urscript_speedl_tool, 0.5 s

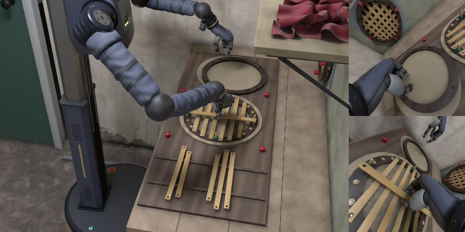R 177 1232 1513, 14 99 -3, 21 0 98, 5, tips 16 33 125, 16 61 125, 7 45 63, -10 43 56, -22 42 51. L 217 1160 1876, 0 100 0, -98 0 21, 12, tips 15 -28 124, 15 -66 126, 6 -44 74, -10 -40 66, -21 -39 60. Base. Camera 1285, 0 63 77, 100 1 0

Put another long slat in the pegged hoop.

speedl(in_tool([0.001, 0.000, 0.004, 0.00, 0.00, 0.00]), a=5) # right
rq_move(255) # right
set_thumb([0.000, 0.000, 0.000]) # right
set_index([0.000, 0.000, 0.000]) # right
set_middle([0.000, 0.000, 0.000]) # right
set_ring([0.000, 0.000, 0.000]) # right
set_little([0.002, -0.004, 0.003]) # right
speedl(in_tool([0.000, 0.000, 0.000, 0.00, 0.00, 0.00]), a=5) # left
rq_move(224) # left
set_thumb([0.000, 0.000, 0.000]) # left
set_index([0.000, 0.000, 0.000]) # left
set_middle([0.000, 0.000, 0.000]) # left
set_ring([0.000, 0.000, 0.000]) # left
set_little([0.000, 0.000, 0.000]) # left
set_base([0.000, 0.000, 0.000])
